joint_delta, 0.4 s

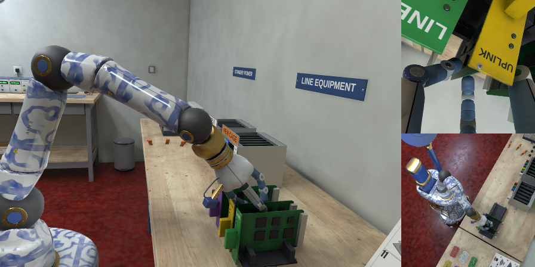R joints -13 13 -36 104 41 33 -137, 611 -133 112, 66 0 -75, 3 100 2, 18, tips 0 -17 147, 15 9 147, -15 8 147. Torso joints 417. Base. Camera 313 -689 432, 25 94 -25, 97 -24 5

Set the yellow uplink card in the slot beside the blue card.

R500499500500499500501489t500506500i495497500m505498500 B500500500
